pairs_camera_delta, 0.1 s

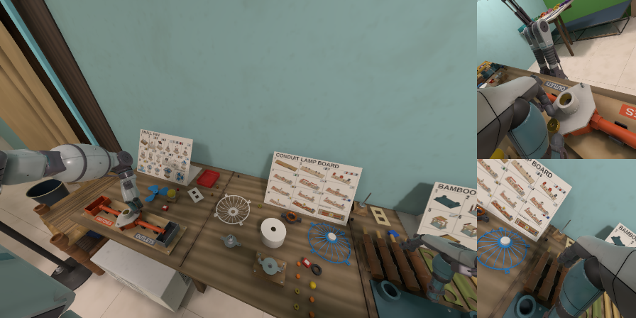R 557 335 491, -2 84 54, 34 -50 80, 119, tips 21 -14 152, 30 130 154, 6 130 154. L -521 250 823, 0 80 60, -62 -47 62, 22, tips 24 -27 134, 25 -86 135, 9 -54 85. Base. Camera 1553, 0 -80 -60

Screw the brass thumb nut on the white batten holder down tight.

R: position x=+0 y=+0 z=+0 thumb thumb_x=+0 thumb_y=+0 thumb_z=+0 index index_x=+0 index_y=+0 index_z=+0 middle middle_x=+0 middle_y=+0 middle_z=+0 | L: position x=+0 y=-3 z=-2 grip=-2 thumb thumb_x=+0 thumb_y=-2 thumb_z=-1 index index_x=+0 index_y=-1 index_z=+0 middle middle_x=+0 middle_y=+0 middle_z=+7 | base forward=+0 left=+0 turn_left=+0.0
